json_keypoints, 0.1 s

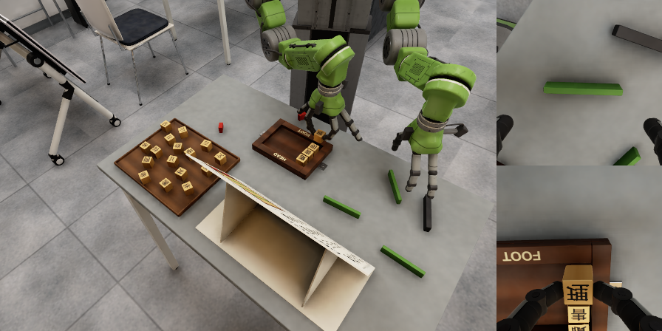R 369 40 74, -1 1 -100, 43 90 0, 126, tips 18 -98 132, 18 104 128, -18 18 147, -18 -20 148. L 476 272 94, 0 0 -100, 97 24 0, 126, tips 18 99 131, 18 -104 128, -18 -67 147, -18 67 147. Base. Camera 1099 54 782, -60 -22 -77, -26 96 -6
{"right": {"points": [369.9, 38.6, 193.7, 337.6, -26.4, 73.5, 399.9, 105.7, 74.0], "thumb": [18.4, -98.1, 132.3], "index": [18.4, 104.0, 127.7], "middle": [-18.4, 17.8, 146.8], "ring": [-18.4, -20.1, 148.0]}, "left": {"points": [475.8, 271.8, 214.4, 546.5, 289.3, 94.3, 404.8, 253.8, 94.5], "thumb": [18.4, 98.7, 130.9], "index": [18.4, -103.5, 128.2], "middle": [-18.4, -67.2, 146.6], "ring": [-18.4, 67.2, 146.6]}, "base": [0.0, 0.0, 0.000]}

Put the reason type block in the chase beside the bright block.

{"right": {"points": [369.2, 39.1, 193.5, 337.4, -26.5, 73.4, 399.8, 105.6, 73.6], "thumb": [18.4, -98.0, 132.4], "index": [18.4, 103.8, 127.9], "middle": [-18.4, 11.4, 144.8], "ring": [-18.4, -12.0, 145.9]}, "left": {"points": [475.6, 271.8, 214.3, 546.5, 289.5, 94.3, 404.8, 253.9, 94.3], "thumb": [18.4, 98.9, 131.2], "index": [18.4, -103.2, 128.3], "middle": [-18.4, -67.6, 146.4], "ring": [-18.4, 67.6, 146.5]}, "base": [0.1, 0.0, 0.000]}
